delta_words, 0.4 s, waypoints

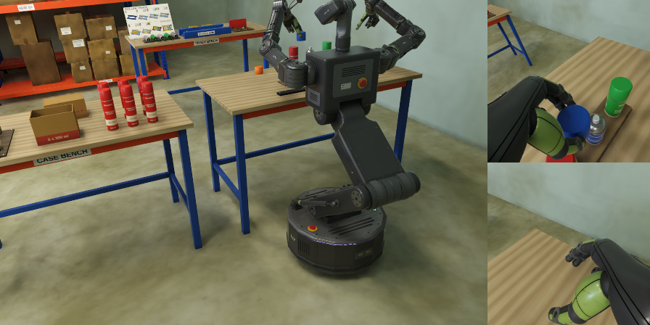R 668 401 2399, -36 82 45, 78 0 62, 76, tips 15 1 124, 23 92 125, 7 93 126, -10 40 66, -21 39 59. L 296 408 2311, 47 88 -6, -12 0 -99, 41, tips 15 -14 124, 24 -70 125, 6 -70 125, -10 -43 56, -22 -42 51. Base. Camera 1472, -3 46 89, 100 6 0

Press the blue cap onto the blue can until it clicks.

R left 1 open 1t500500500m500500500r500500500l499500500 L right 26 down 28 away 2 cw 3 close 15t501475495i498513496m500511496r499501500l501501500
